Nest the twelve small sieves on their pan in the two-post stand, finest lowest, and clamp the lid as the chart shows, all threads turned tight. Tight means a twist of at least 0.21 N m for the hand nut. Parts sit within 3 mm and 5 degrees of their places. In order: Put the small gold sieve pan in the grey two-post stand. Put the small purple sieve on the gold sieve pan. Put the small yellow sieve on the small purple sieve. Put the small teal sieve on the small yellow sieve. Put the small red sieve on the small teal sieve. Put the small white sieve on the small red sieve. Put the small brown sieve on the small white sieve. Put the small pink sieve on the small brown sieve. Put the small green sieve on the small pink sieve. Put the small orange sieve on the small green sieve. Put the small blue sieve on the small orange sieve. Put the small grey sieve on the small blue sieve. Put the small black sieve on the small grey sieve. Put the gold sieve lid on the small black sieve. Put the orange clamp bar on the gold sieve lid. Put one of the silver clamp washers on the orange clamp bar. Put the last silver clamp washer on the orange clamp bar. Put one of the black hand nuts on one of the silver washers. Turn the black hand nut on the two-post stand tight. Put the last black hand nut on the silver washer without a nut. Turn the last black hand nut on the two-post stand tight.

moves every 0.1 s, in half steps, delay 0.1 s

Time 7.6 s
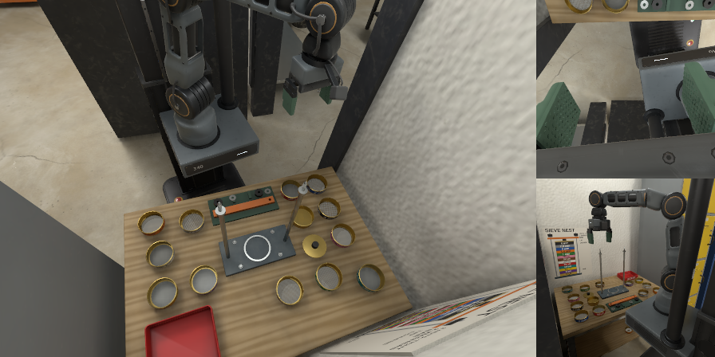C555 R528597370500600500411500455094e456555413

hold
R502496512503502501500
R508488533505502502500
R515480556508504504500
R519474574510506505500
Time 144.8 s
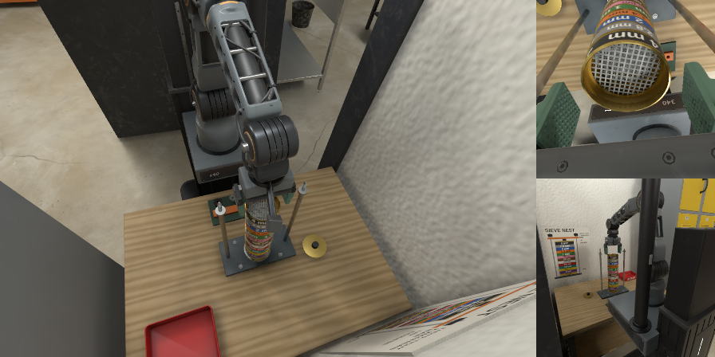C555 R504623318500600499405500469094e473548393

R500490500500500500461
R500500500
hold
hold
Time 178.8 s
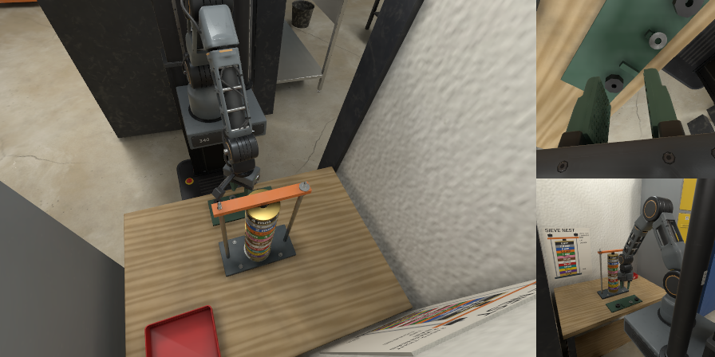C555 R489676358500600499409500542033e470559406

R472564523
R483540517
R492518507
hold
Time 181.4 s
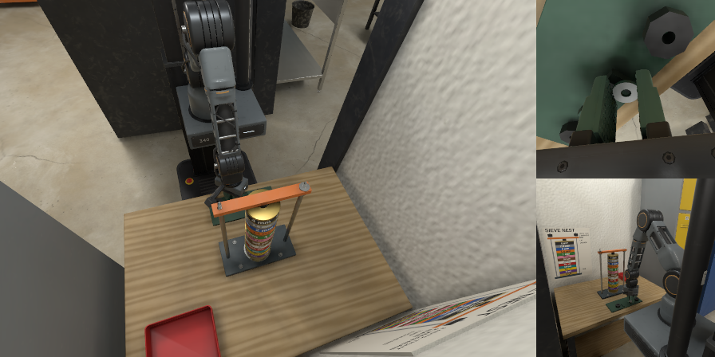C555 R481696364500600500409500542021e472568394

R500430500
R500432500
R500458500
R500486500
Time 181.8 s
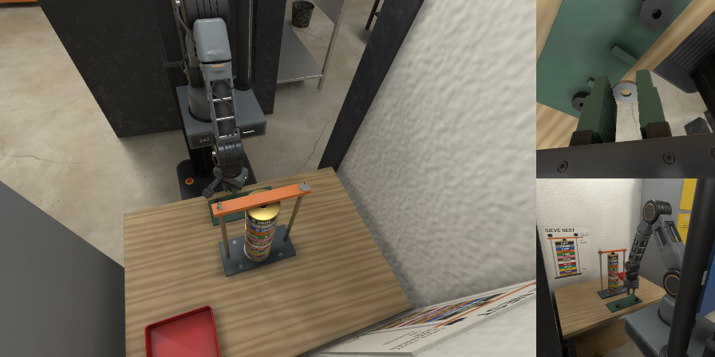C555 R481682364500600500409500542021e468560404

hold
hold
R500478487
R501452474
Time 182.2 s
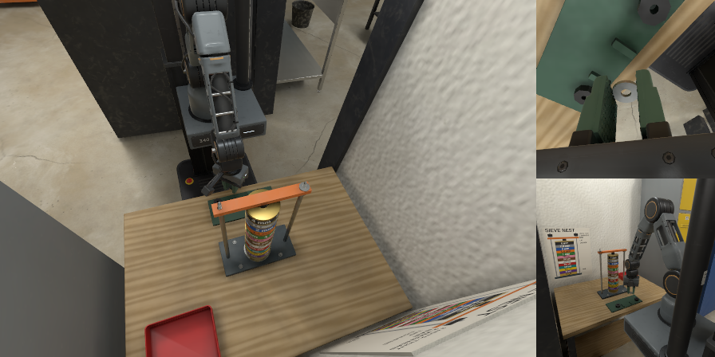C555 R481680364500600500409500542021e468559406

R502428461
R502418452
R502412448
R502410448
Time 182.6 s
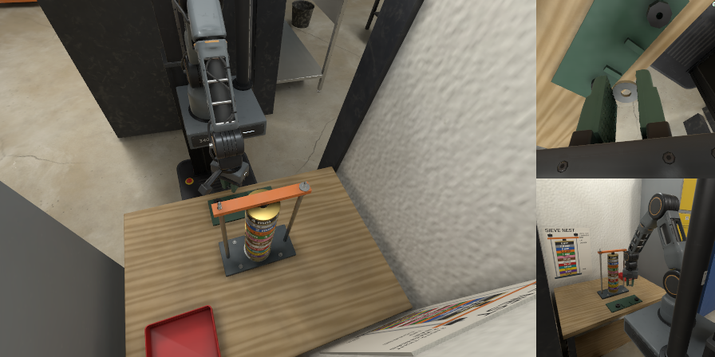C555 R482667356500600500409500542021e465555411

R502408448
R502408448
R502410448
R500412449
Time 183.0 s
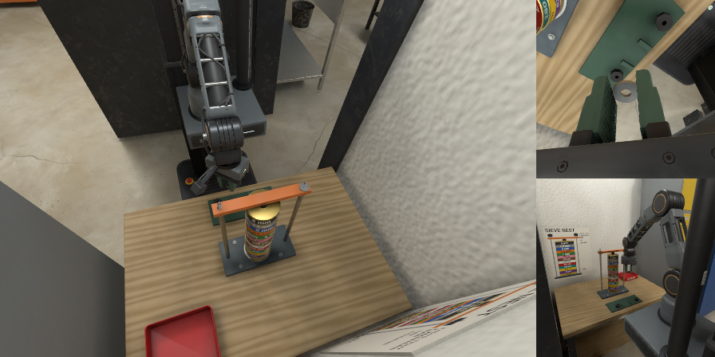C555 R482648346500600500409500542021e463553415

R499410447
R501410446
R503412445
R502416442499500498500
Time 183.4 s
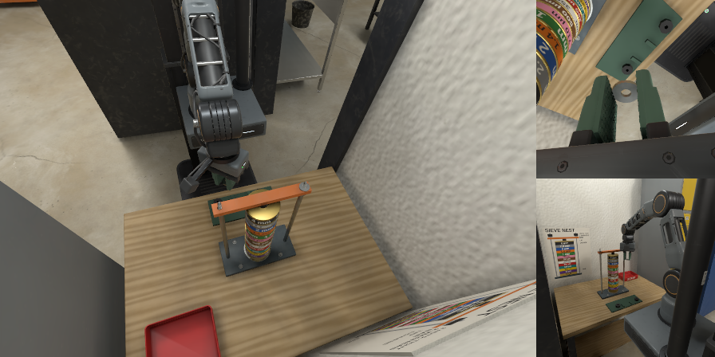C555 R482628335500600500409500542021e463554413

R500420436
R498426430
R497444429
R496464433
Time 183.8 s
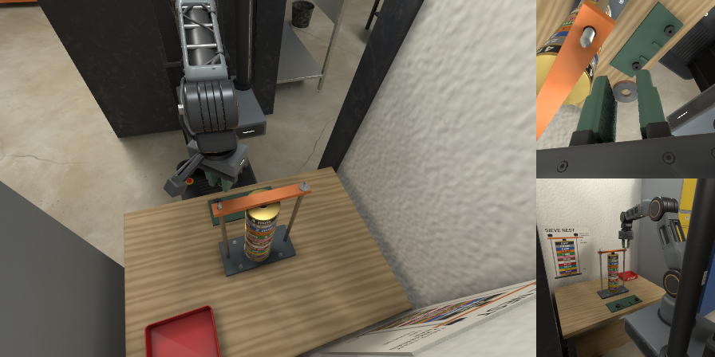C555 R482611322501600500409501543021e464559405

R496492450
R497510469
R499512485498500501500
hold
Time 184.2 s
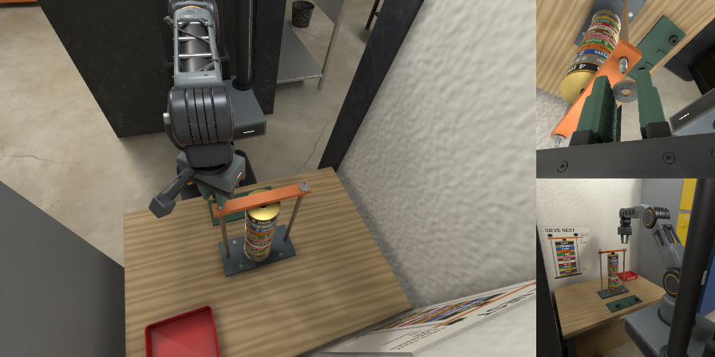C555 R481607312501600500410501543021e465566394

hold
hold
hold
hold
R500510500502500499500
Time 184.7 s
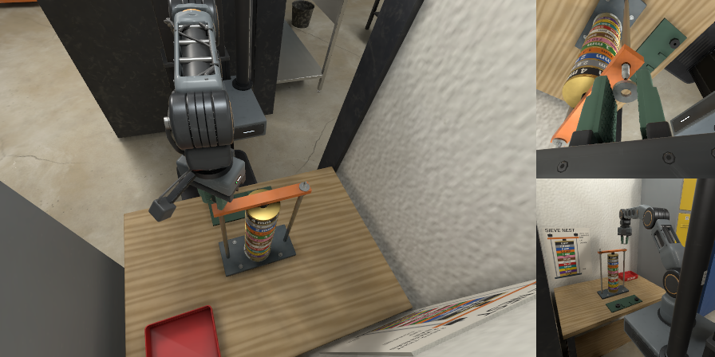C555 R481608311500600499410501543021e465566394

R500520500
R500522500
R500518500
R500516500
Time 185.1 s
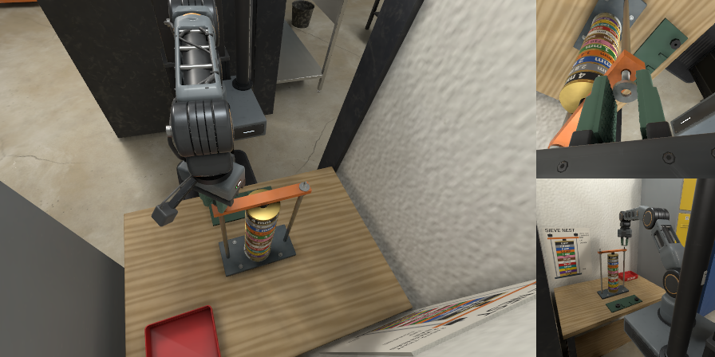C555 R481611311501600500410501543021e465567394

R500516500
R500518500
R500520500
R500516500
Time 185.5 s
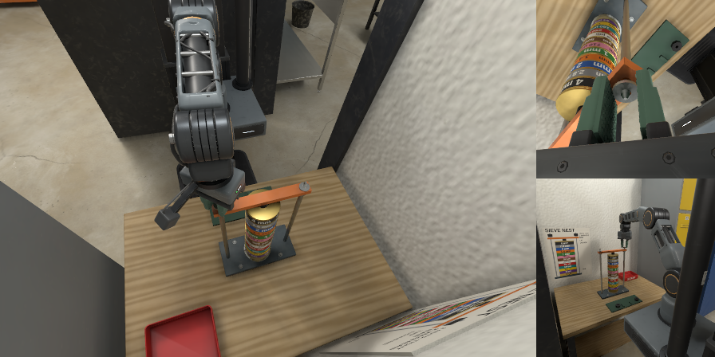C555 R481615311501600500410501543021e465566394

R500512500
R500506500
hold
hold
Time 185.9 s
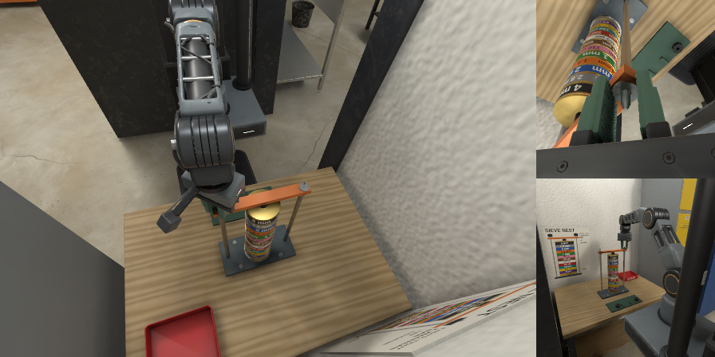C555 R481617311501600500410501543021e465566394

R500500500500500500514
R500500500500500500512
hold
hold
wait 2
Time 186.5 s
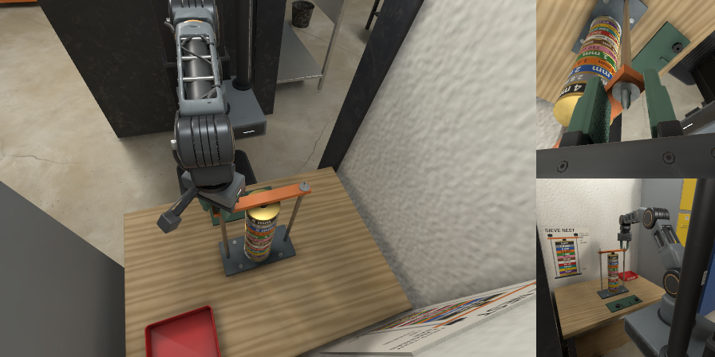C555 R481617311501600500410501543033e465566394

R500496500
R500476500
R501456502500500500506
R500454511500496500500
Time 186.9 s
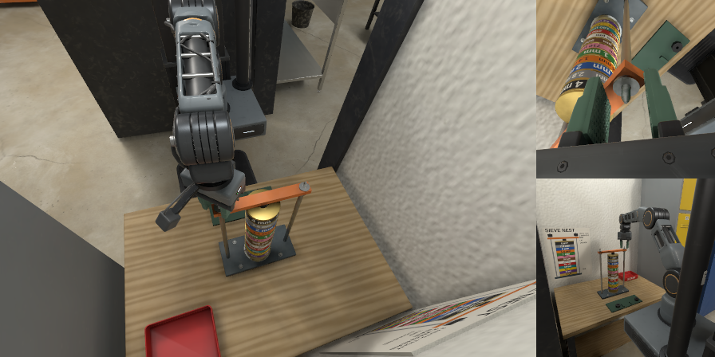C555 R481614311501600500410501543033e465566394

R499470522500492500500
R499494543500484500500
R497520565501474502500
R491544574501466502500
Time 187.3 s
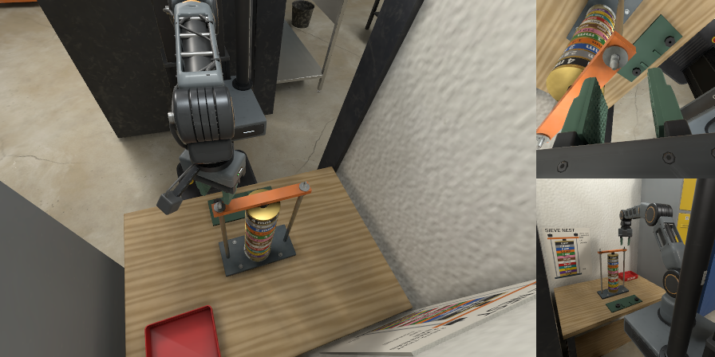C555 R481610318501600500406501535039e464563399

R486566571500462500500
R483584562500462500500
R484594555500462500500
R484602549500462500500
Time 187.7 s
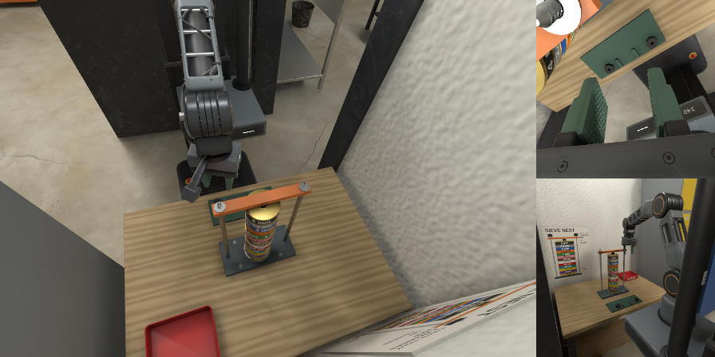C555 R478625332500600499400500508039e462555411

R484604544500464500500
R486602542500464500500
R486604544500464500500
R486604544500464500500
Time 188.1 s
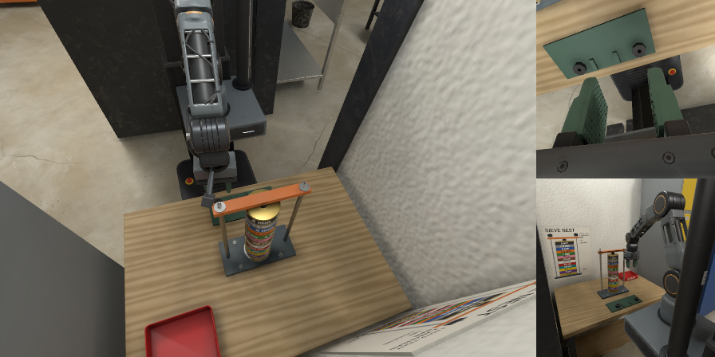C555 R475647341500600499402500481039e461554413

R486602544500464500500
R486604544500464500500
R486604544500464500500
R486600544500464500500
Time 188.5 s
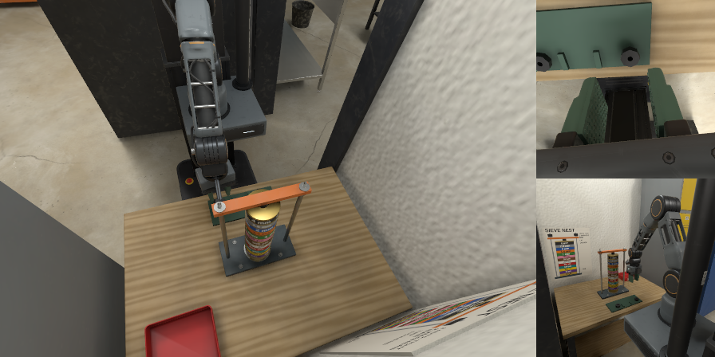C555 R473669350500600499410500456039e462557408

R487598541500466500500
R489582534500472500500
R491562527500478500500
R495532515500488500500
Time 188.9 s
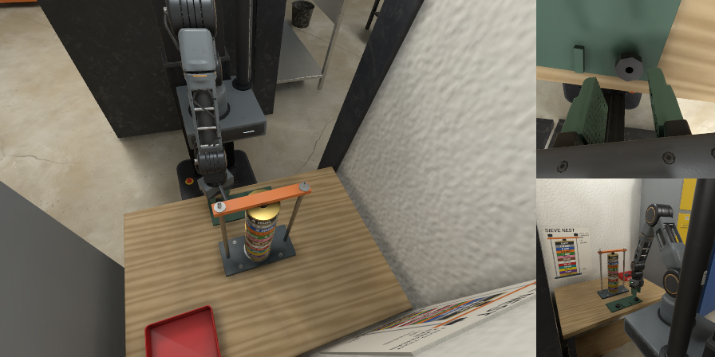C555 R470688358500600500423500436039e463563398

hold
R500500500
hold
R500502500
R497510497500502500500
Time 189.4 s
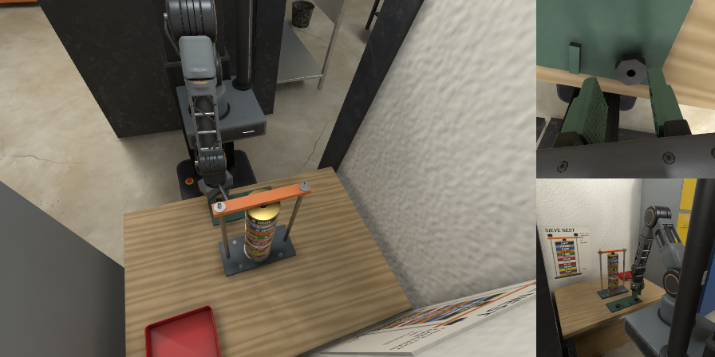C555 R470691359500600500425500434039e464565396

R494518496501504502500
R494528496
R497532497498502501500
R500532500
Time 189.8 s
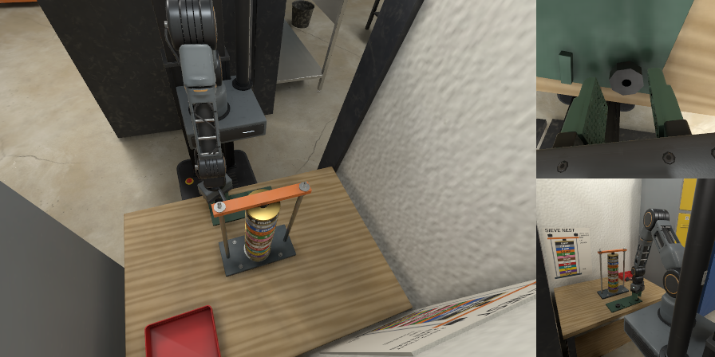C555 R469695358500600500424500435039e464567393

R500522500
R500512500
hold
hold
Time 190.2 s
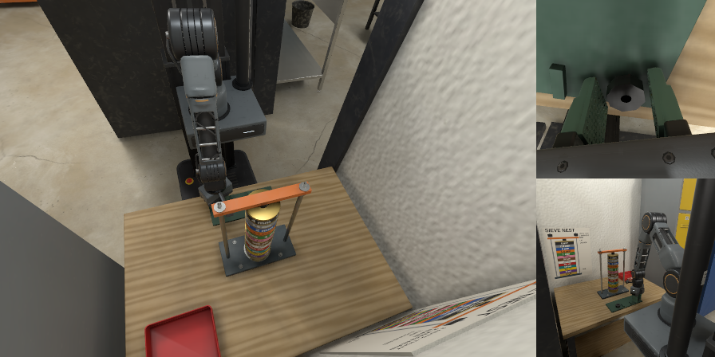C555 R469700358500600499424499435039e464571389

R500500500500500500461
hold
hold
hold
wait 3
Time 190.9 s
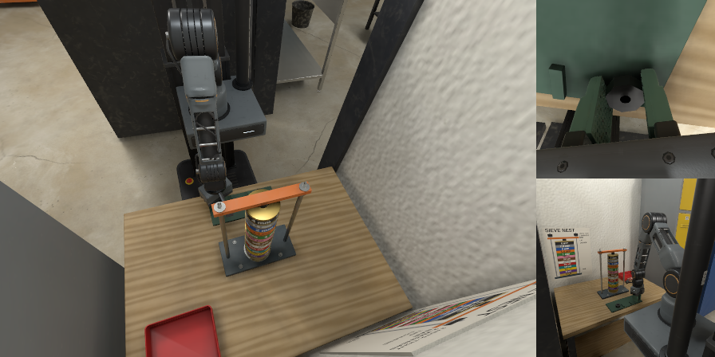C555 R469700358500600499424499435029e464571389

hold
R500496500
R500488500
R500474500
R500454500
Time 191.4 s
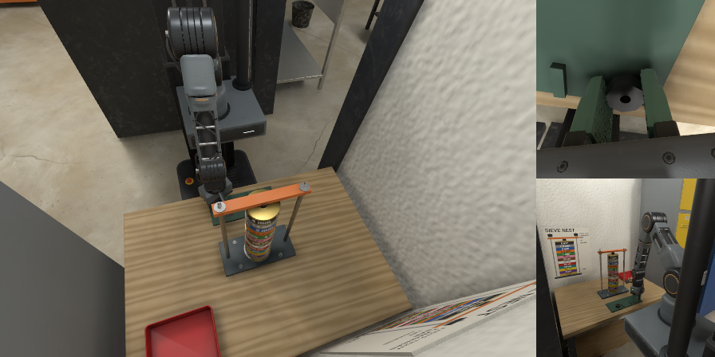C555 R469698358500600499424499435029e464570390

R500438500
R500430500
R500434500
R500458500
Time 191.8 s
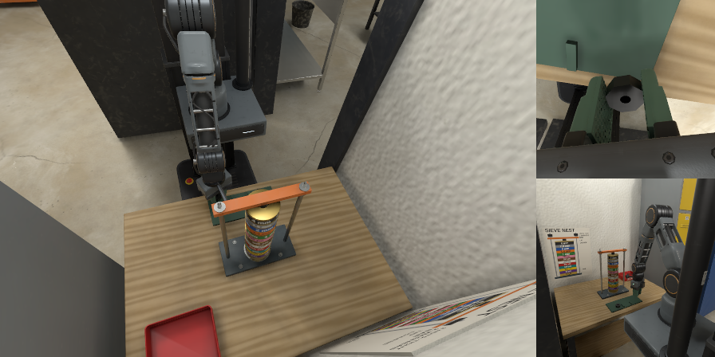C555 R469687358500600499424499435029e463563399

hold
hold
hold
R503478490500490500500
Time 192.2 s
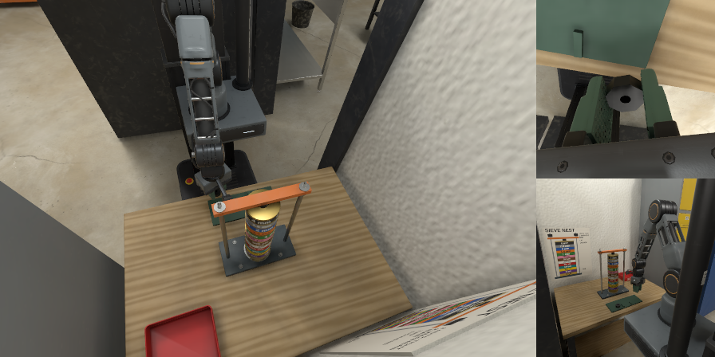C555 R469681358499600499424499435029e462560403

R507456478500480500500
R509434467500470500500
R509424460500464500500
R510418458499462498500
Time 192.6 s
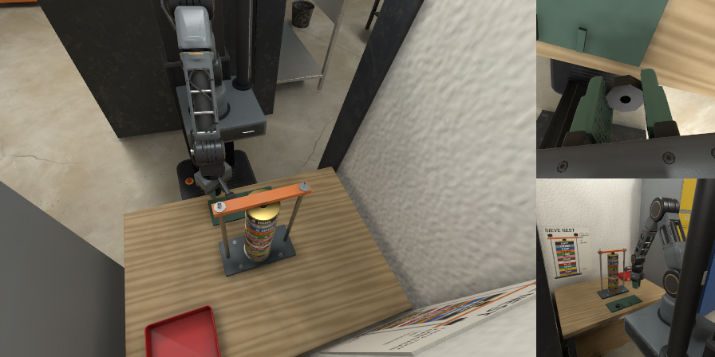C555 R470673355499600499433499426029e462557406

R510416458499462498500
R508418459500462500500
R508418459500462500500
R511418460500462500500
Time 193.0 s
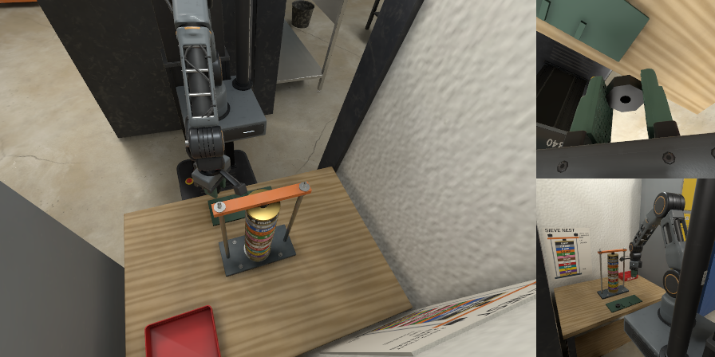C555 R472656346500600499456499410029e461554412

R511418460500462500500
R511418460500460500500
R511420460502460499500
R511422460502462499500
